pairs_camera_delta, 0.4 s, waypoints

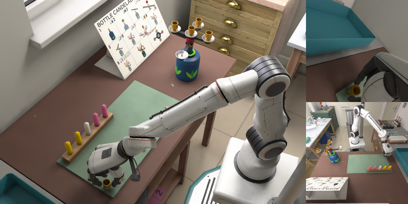R -168 292 1224, 0 67 74, -100 -3 2, 17, tips 22 40 176, 22 94 178, 9 62 105, -14 57 94, -30 55 85. Camera 1934, 1 -66 -75

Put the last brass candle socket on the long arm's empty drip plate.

position x=+0 y=+0 z=+0 rotation rx=+0.0 ry=+0.3 rz=+0.5 grip=-7 thumb thumb_x=+0 thumb_y=+5 thumb_z=+0 index index_x=+0 index_y=-6 index_z=+0 middle middle_x=+0 middle_y=-1 middle_z=+0 ring ring_x=+0 ring_y=+0 ring_z=+0 little little_x=+0 little_y=+0 little_z=+0
